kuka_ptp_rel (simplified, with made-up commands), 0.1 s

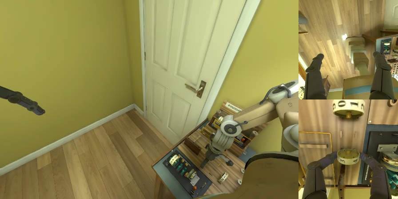R joints 64 73 -127 103 -30 -19 15, 182 -467 35, 0 0 -100, -13 99 0, 52, tips 0 -34 146, 0 34 146. L joints 148 3 -133 80 -66 63 -112, 400 160 530, 0 0 -100, 0 -100 0, 126, tips 0 75 146, 0 -74 147. Torso joints 667. Base. Head -30 40. Camera 88 -45 738, 66 -38 -65, -50 -87 0

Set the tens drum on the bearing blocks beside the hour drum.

R: PTP_REL {A1 0.33, A2 0.35, A3 0.11, A4 0.67, A5 -0.49, A6 -0.30, A7 0.15}
R: GRIP(37.1)
